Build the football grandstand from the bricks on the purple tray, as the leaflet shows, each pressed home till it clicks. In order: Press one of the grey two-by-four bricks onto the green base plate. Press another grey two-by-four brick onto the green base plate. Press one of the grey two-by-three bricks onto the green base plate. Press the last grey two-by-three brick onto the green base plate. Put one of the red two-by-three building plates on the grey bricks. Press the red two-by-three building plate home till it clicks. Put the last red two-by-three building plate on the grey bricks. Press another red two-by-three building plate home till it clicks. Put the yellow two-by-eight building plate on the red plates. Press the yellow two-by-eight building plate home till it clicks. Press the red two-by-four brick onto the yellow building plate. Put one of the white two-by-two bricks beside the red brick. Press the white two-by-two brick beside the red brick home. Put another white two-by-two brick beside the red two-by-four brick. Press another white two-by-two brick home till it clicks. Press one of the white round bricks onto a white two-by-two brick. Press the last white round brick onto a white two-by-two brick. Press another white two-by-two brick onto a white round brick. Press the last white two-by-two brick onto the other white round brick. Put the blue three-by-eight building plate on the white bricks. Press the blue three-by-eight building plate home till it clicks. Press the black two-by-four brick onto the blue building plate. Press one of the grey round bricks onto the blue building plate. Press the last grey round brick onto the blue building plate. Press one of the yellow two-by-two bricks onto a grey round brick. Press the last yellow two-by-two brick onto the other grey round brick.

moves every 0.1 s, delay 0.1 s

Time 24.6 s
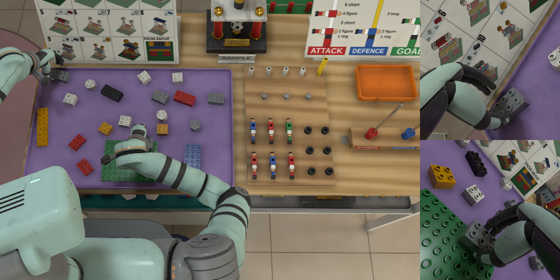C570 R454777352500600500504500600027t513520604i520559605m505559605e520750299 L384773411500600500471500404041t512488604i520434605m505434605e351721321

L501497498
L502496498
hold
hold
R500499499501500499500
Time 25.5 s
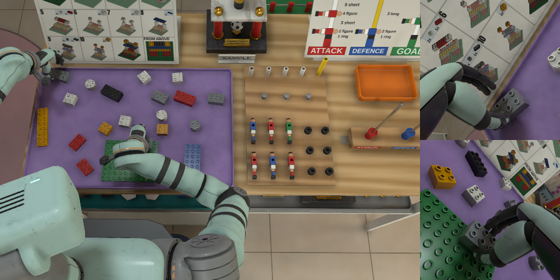C570 R453777352501600500505500600027t513520604i520559605m505559605e519750299 L384772411500600500471500404041t512488604i520434605m505434605e351721321

R501502499
hold
hold
R501503499t503526491i498486496m499487495
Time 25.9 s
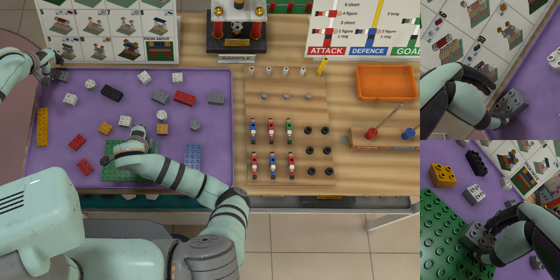C570 R453778352501600501505499600027t513520604i520558605m505559605e520750299 L384772411500600500471500404041t512488604i520434605m505434605e351721321

R501505499t505535485i498481494m499482493
R501507499t505536484m499482493
R501508499i498481494m500482493
R501510499
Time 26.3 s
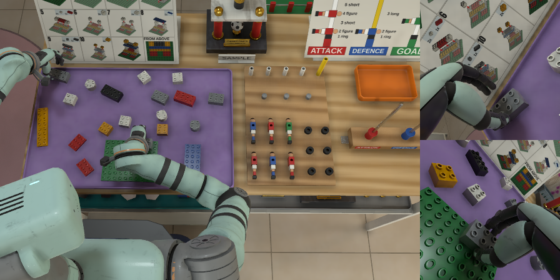C570 R453778352501600501505499600025t513520604i520558605m505558604e520750299 L384772411500600500471500404041t512488604i520434605m505434605e351721321

R501511499
hold
hold
R501503499500500499500
R501498499t503529489i498486496m498487495
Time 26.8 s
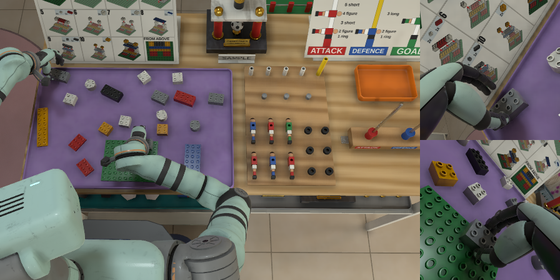C570 R454779352501600501505499600025t513520604i521558605m507558604e520750299 L384772411500600500471500404041t512488604i520434605m505434605e351721321

R501498499500500500500t500510498i499495499m499495499
R501498499t499500500i500501500m500501500
Rt500499500
R501498499t500499500i500502500m501502500
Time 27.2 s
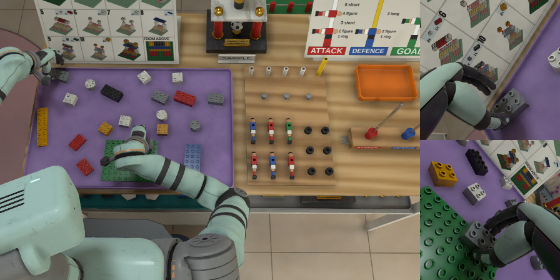C570 R454779352501600501505499600028t513519605i521558605m506559605e519751299 L384772411500600500471500404041t512488604i520434605m505434605e351721321

Rt500499500i500502500m500502500
R501497499t500494499i500506500m500505500
R501496499t500494499m499505500
R500494499t500496500i499503500m499503500
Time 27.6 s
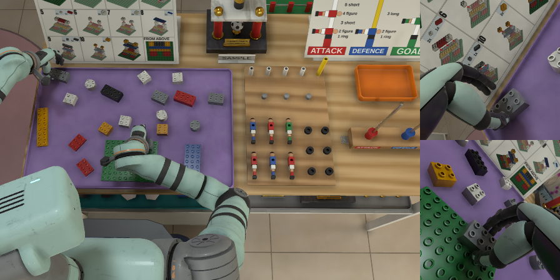C570 R454778352501600501505499600036t513515604i521563605m507563605e519751299 L384772411500600500471500404041t512488604i520434605m505434605e351721321

R500489499t500499500
R501486499t500501500e498498504
R501490499t500501500
hold
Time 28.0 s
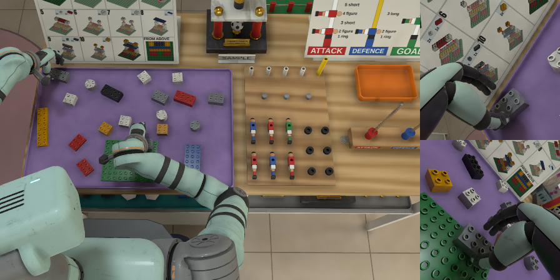C570 R454774352501600501505499600040t513512604i520565605m506565605e519751299 L384772411500600500471500404041t512488604i520434605m505434605e351721321

R500498499
hold
R501498499t500497500i500503500m500503500 L500499498
R503495501500498500500t500492500i500509500m500509500 L499504499
R506492503500495500500t500490500i500510500m500510500 L498510500
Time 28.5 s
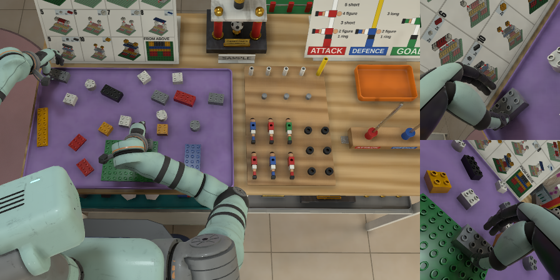C570 R454773352501600501505499600042t513512604i520566605m506567605e519751299 L384773411500600500471500404041t512488604i520434605m505434605e351721321

R513491507500490500500 L499513499
R520493512500486500500 L500512498
R524495514500484501500 L500506496501500500500
R525495515500482501500 L500500494
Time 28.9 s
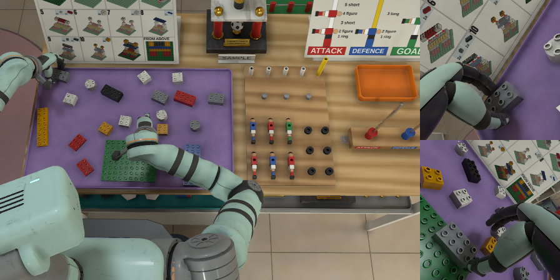C570 R460771356501600501488499599060t513503604i520575605m506575605e528746302 L383778411500600500471500404041t512488604i520434605m505434605e353723320

R524497515500481500500 L499498492
R524498516500481500500 L498499492
R525498516500482501500 L498499493
R525499516499482501500 L498500493t500496500i500502500m500503500
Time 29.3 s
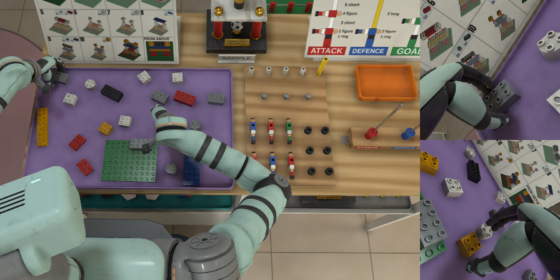C570 R471770364501600501460499592060t513503604i520575605m506575605e543735304 L382779408500600501471500404042t512488604i520434605m505434605e350724318

R525499516500482500500 L499501495t500494500i500505500m500505500
R525499515500482500500 L500502498m500505500
R525500515500482500500 Lt500495500i500505500m500505500
R525500516500481500500 Lt500496500i500504500m500505500
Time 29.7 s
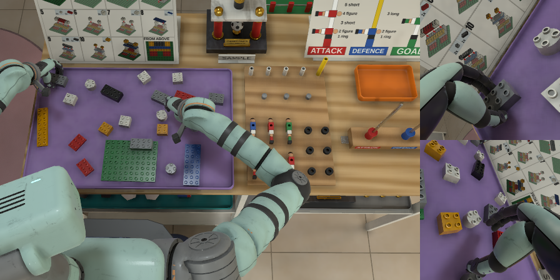C570 R482770371500600501436500577060t513503604i520575605m506575605e552726304 L382780407500600500471500404032t512483604i520438605m505438605e349725317

R525500516500481500500 Lt500496500i500504500m500505500
R524500516500482500500 Lt500498500i500501500m500501500
R524500515500482500500 Lt501491498i500503499m500504498
R524500515500482500500 Lt502484496i499506499m500507497
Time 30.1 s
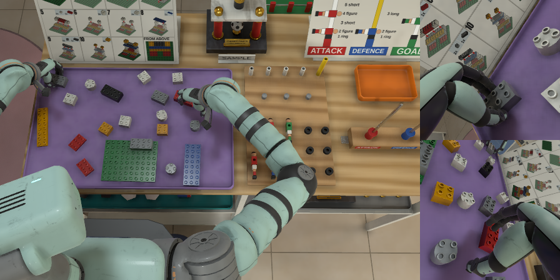C570 R494771378500600500417500556060t513503604i520575605m506575605e554720306 L382780407500600500471500404029t512482605i520440605m506440606e349725317

R523501515500482500500 Lt502482495i499508498m499508497
R523501515500481499500 Lt501482495i499509498m499509497
R522501514500482499500
R520500513500484500500
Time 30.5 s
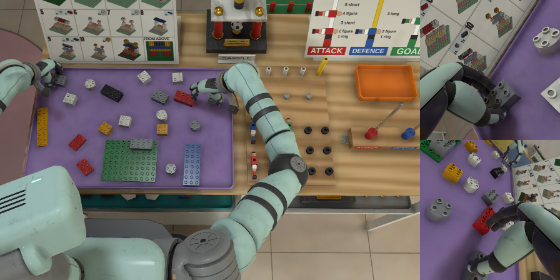C570 R504772386500600500405500530060t513503604i520575605m506575605e550719311 L382780407500600500471500404027t513480604i520440605m505441605e349725317

R515499509500489500500
R509499505501493499500
R504499502
hold
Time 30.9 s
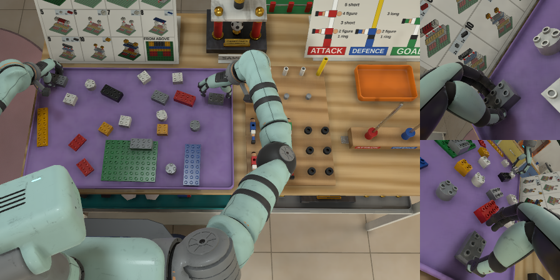C570 R510772390499600500401499515060t513503604i520575605m506575605e543718317 L382780407500600500471500404027t513480604i520440605m505441605e349725317

hold
hold
hold
hold
R499498498
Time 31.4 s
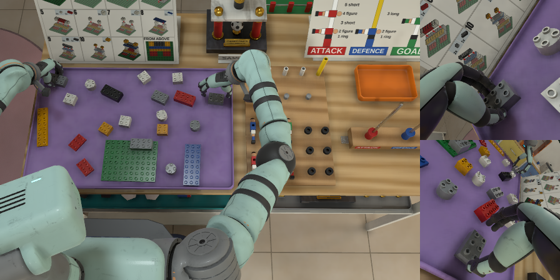C570 R510772390500600500401500515060t513503604i520575605m506575605e542717318 L382780407500600500471500404027t513480604i520440605m505441605e349725317

hold
hold
hold
L501492498
L502486496
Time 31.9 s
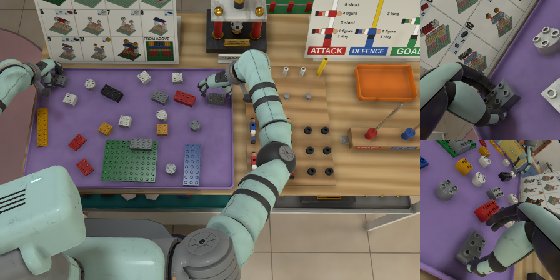C570 R510772390500600500401500515060t513503604i520575605m506575605e543717317 L382780407500600500471500404027t513480604i520440605m505441605e349725317

L510482488500498500500
L520480479500497499500
L528483470500497499500
L533487464499496500500
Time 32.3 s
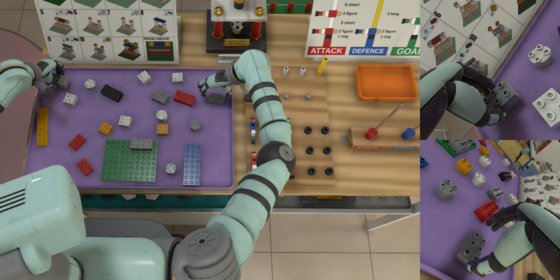C570 R510772390500600500401500515060t513503604i520575605m506575605e543717317 L387773402500600501473501404027t513480604i520440605m505441605e345724315

L537490462499496500500
L537492462500496500500
L537494462500495500500
L537495462499495499500
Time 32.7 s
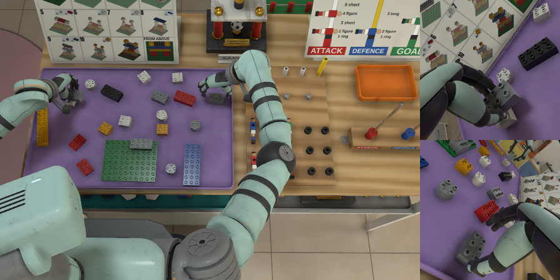C570 R510772390500600500401500515060t513503604i520575605m506575605e543717318 L402769386500600501480501402027t513480604i520440605m505441605e344728311

L538497461499496499500
L538498461499496500500
L538500461499496500500
L537501462500496500500
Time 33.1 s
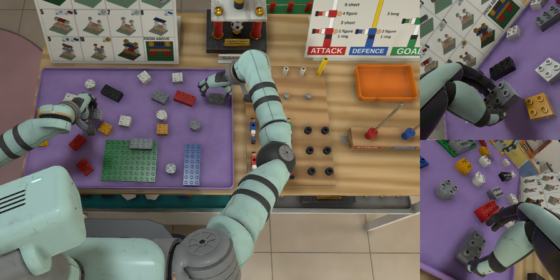C570 R510772390500600500401500515060t513503604i520575605m506575605e543717318 L419768370501600501487501401026t513480604i520440605m505441605e351735309

L534504465500496500500
L530507469500496500500
L520512478e518511495
L509516488499499500500
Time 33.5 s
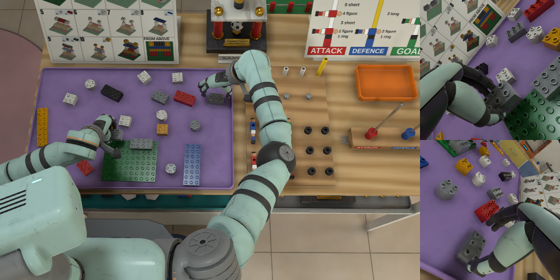C570 R510772390500600500401500515060t513503604i520575605m506575605e543717318 L432769356501600501492501400026t512480604i520440605m505441605e363745306

L503514496
L500510499
L499505499
hold
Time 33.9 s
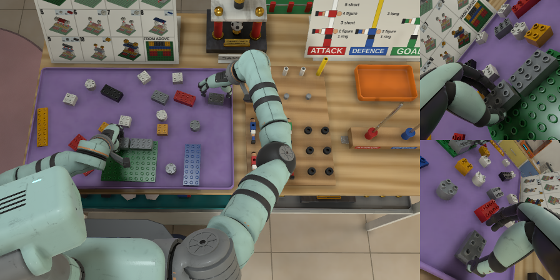C570 R510772390500600500401500515060t513503604i520575605m506575605e542717318 L437776352501600501494501400026t512480604i520440605m505441605e365747305

hold
hold
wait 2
L498499500
hold
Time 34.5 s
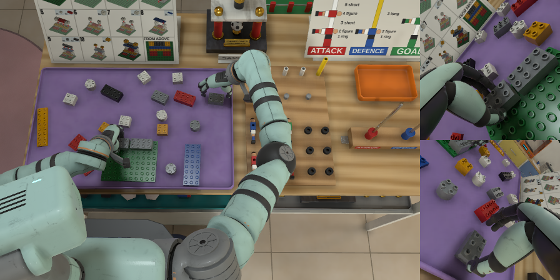C570 R510772390500600500401500515060t513503604i520575605m506575605e542717318 L437777351501600501494501400026t512480604i520440605m505441605e365747305

hold
Lt500483495i499509498m500509497
hold
hold
L501498499
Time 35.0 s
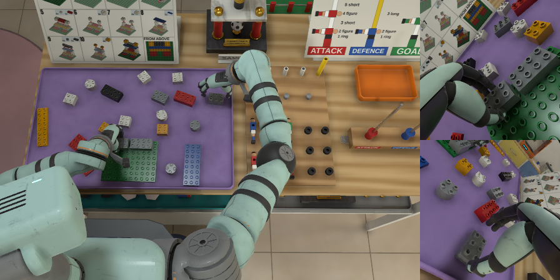C570 R510772390500600500401500515060t513503604i520575605m506575605e542717318 L436777352501600501494501400026t512480604i520441605m505441605e364747305

L503498500501499499500
hold
L501499499
L501500499
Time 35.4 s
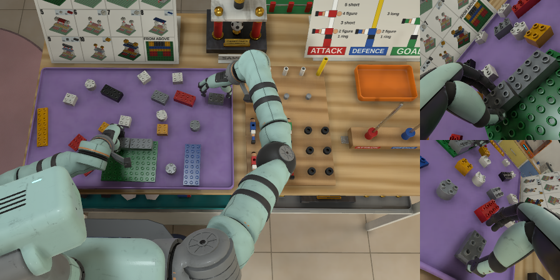C570 R510772390500600500401500515060t513503604i520575605m506575605e542717318 L437777352502600501495501400026t511480604i520441605m505441605e365747305

L500501499
L499502499
L499502499
hold
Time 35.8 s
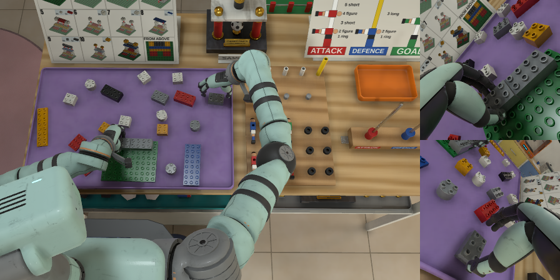C570 R510772390500600500401500515060t513503604i520575605m506575605e542717318 L438778352502600502495502400026t511480604i520441605m505441605e365747305

hold
L499499499t502483496
L499496499
L499496499501499500500
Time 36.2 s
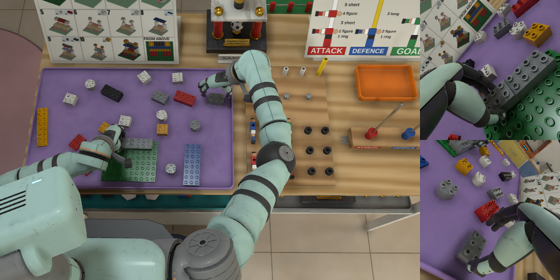C570 R510772390500600500401500515060t513503604i520575605m506575605e542717318 L438778352502600501495502400026t512480604i519441605m505441605e365747305

L500497499501498500500
L500499499
L499501499
L499502499
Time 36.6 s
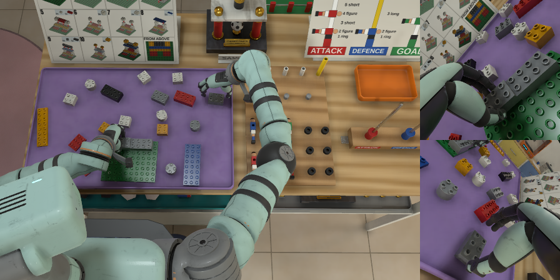C570 R510772390500600500401500515060t513503604i520575605m506575605e543717318 L438777352502600502497502400027t512480604i519441605m505441605e366748304

L499502499
L499502499
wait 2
L499503499t504473490i499514496m500513495
L499505499t505464484i498518494m499518493
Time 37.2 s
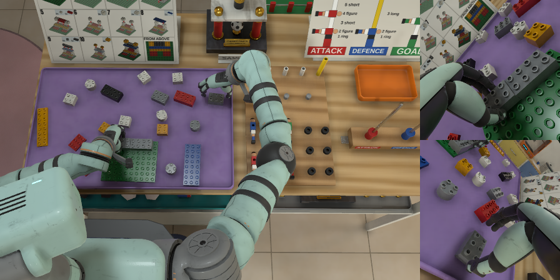C570 R510772390500600500401500515060t513503604i520575605m506575605e542717318 L438778352502600502497502400026t512480604i520441605m505441605e366748304

L499506499t505464483i498519494
L499507499t505464483m499519493
L499509499
L499510500
